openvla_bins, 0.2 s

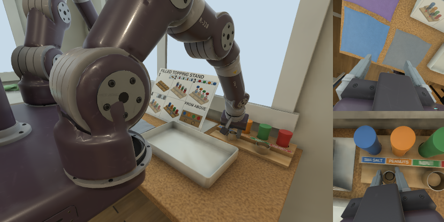R 294 98 715, 25 65 72, 86 20 -48, 37. L -320 -187 856, 3 90 43, 82 22 -52, 94. Base. Camera 393, 2 -93 -37

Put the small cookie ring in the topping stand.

128 129 129 128 128 128 88 128 128 128 128 128 128 255 128 128 128
